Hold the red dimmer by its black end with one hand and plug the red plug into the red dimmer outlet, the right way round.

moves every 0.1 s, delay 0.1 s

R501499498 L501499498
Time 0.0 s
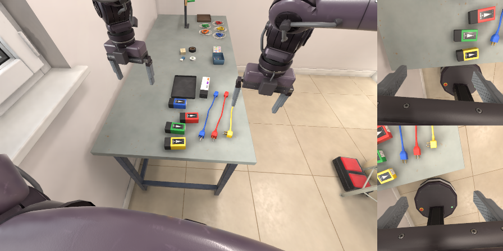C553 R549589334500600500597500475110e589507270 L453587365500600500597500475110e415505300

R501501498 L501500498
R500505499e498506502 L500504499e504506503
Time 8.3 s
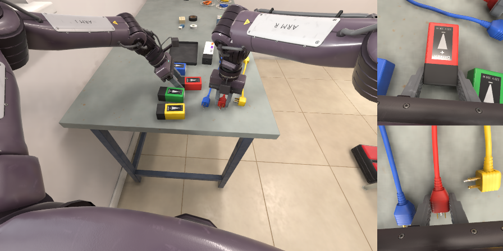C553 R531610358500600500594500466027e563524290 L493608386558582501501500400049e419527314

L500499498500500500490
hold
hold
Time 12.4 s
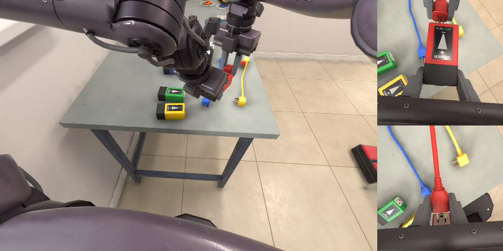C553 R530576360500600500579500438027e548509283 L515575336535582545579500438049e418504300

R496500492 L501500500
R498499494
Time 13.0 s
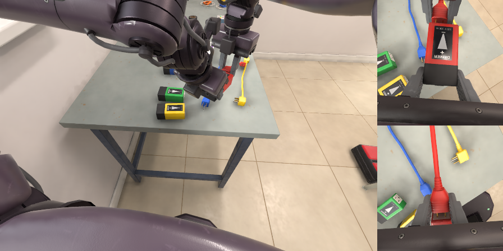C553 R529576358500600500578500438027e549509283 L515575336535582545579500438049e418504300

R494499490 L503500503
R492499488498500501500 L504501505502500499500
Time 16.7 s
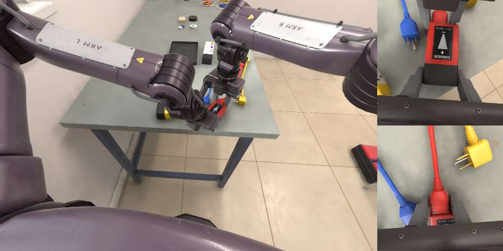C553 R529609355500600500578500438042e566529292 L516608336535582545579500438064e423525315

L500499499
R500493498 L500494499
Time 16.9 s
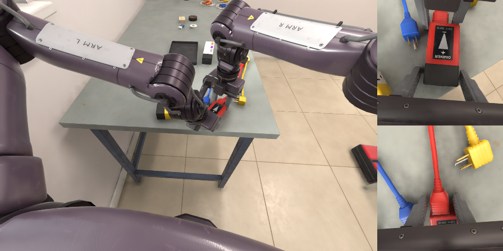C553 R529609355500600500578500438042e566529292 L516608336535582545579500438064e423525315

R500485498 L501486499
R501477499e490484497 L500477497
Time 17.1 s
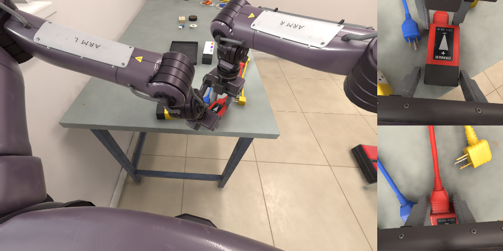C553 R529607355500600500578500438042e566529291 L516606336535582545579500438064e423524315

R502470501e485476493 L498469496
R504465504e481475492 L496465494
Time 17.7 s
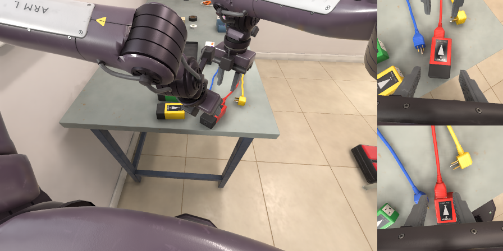C553 R532587359500600500578500438042e557515287 L513586332535582545579500438064e418515309

R503492501
hold
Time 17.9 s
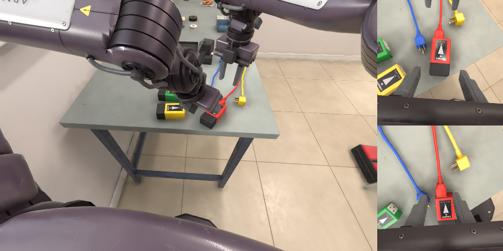C553 R533584360500600500578500438042e553514286 L512583331535582545579500438064e416514307

hold
hold
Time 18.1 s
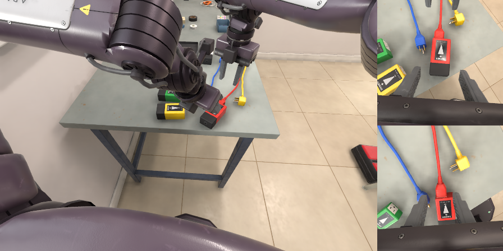C553 R533584360500600500578500438042e553514286 L512583331535582545579500438064e416514307

L500499498
hold
R500499498 L500499498
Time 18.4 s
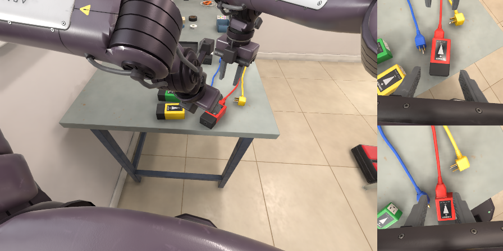C553 R533584360500600500578500438042e553514286 L512583331535582545579500438064e416514307

hold
hold
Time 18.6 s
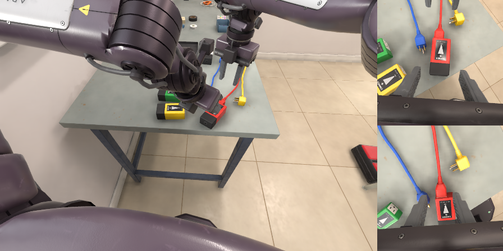C553 R533584360500600500578500438042e553514286 L512583331535582545579500438064e416514307

hold
hold
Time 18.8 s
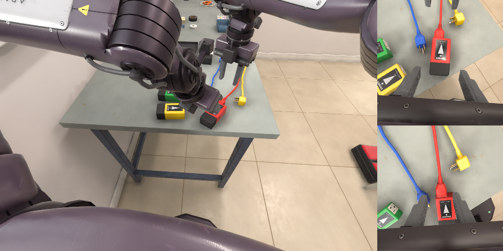C553 R533584360500600500578500438042e553514286 L512583331535582545579500438064e416514307

hold
hold
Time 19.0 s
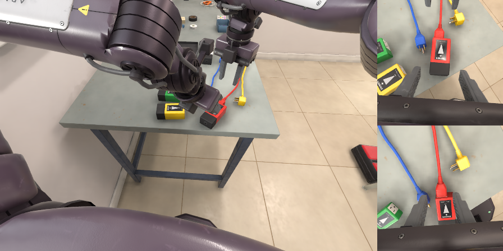C553 R533584360500600500578500438042e553514286 L512583331535582545579500438064e416514307

hold
hold
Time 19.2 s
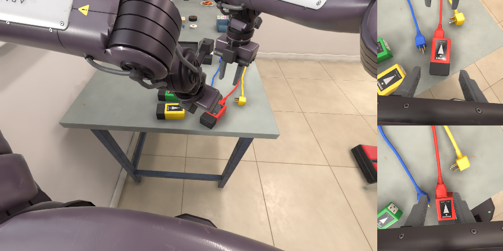C553 R533584360500600500578500438042e553514286 L512583331535582545579500438064e416514307

hold
hold
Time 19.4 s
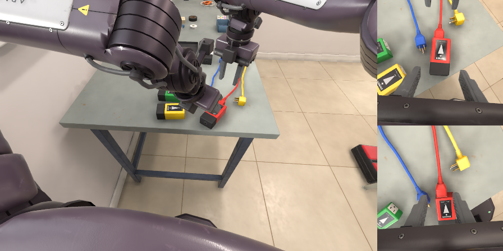C553 R533584360500600500578500438042e553514286 L512583331535582545579500438064e416514307

done
